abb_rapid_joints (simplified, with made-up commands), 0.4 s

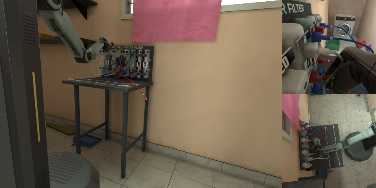R joints -4 47 73 -49 -106 109, 785 -125 870, 47 -22 -86, -42 -91 0, 0, tips 16 45 148, 22 71 150, 8 54 76, -14 51 67. Torso joints 455. Base. Camera -565 -648 887, 95 23 -20, 24 -97 5
MoveAbsJ [-3.9,46.5,73.4,-49.2,-106.2,108.8], v10, fine, tool0;
g_MoveTo 0.0;
Set_thumb [15.9,45.1,147.7];
Set_index [22.0,70.9,150.0];
Set_middle [8.4,54.1,75.8];
Set_ring [-13.8,51.5,67.5];
Set_torso [455.3];
Set_base [0.0,0.0,0.0];

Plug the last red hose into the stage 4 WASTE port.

MoveAbsJ [-3.9,48.0,70.2,-48.8,-105.0,110.1], v40, fine, tool0;
Set_thumb [21.3,62.8,141.4];
Set_index [24.9,52.7,143.7];
Set_middle [8.4,53.6,76.0];
Set_ring [-13.7,51.1,67.7];
